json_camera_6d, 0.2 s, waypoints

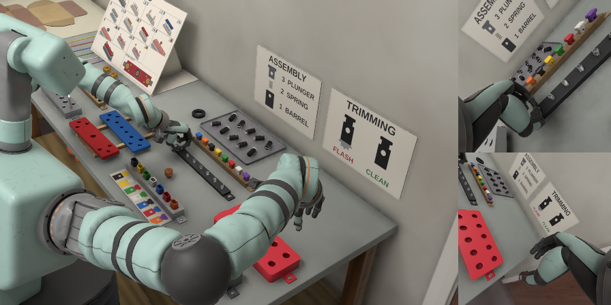R 153 133 1071, -2 80 59, 56 -48 67, 37, tips 13 14 105, 18 65 105, 3 64 106. L -138 -9 1551, 5 77 63, -81 41 -43, 0, tips 15 -30 90, 16 -47 91, 5 -37 58. Base. Camera 934, 3 -80 -60
{"right": {"position": [0.153, 0.133, 1.071], "rotation": [-0.828, -0.347, 0.441, 0.561, -0.482, 0.673], "gripper": 0.037, "thumb": [0.013, 0.014, 0.105], "index": [0.018, 0.065, 0.105], "middle": [0.003, 0.064, 0.106]}, "left": {"position": [-0.138, -0.009, 1.551], "rotation": [0.591, 0.490, -0.641, -0.805, 0.406, -0.432], "gripper": 0.000, "thumb": [0.015, -0.030, 0.090], "index": [0.016, -0.047, 0.091], "middle": [0.005, -0.037, 0.058]}, "base": [0.000, 0.000, 0.000]}

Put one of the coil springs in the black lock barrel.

{"right": {"position": [0.153, 0.133, 1.071], "rotation": [-0.828, -0.348, 0.441, 0.561, -0.482, 0.673], "gripper": 0.038, "thumb": [0.013, 0.014, 0.105], "index": [0.018, 0.065, 0.106], "middle": [0.003, 0.064, 0.106]}, "left": {"position": [-0.140, -0.020, 1.542], "rotation": [0.584, 0.492, -0.646, -0.810, 0.403, -0.426], "gripper": 0.000, "thumb": [0.015, -0.034, 0.088], "index": [0.016, -0.044, 0.090], "middle": [0.005, -0.037, 0.055]}, "base": [0.000, 0.000, 0.000]}
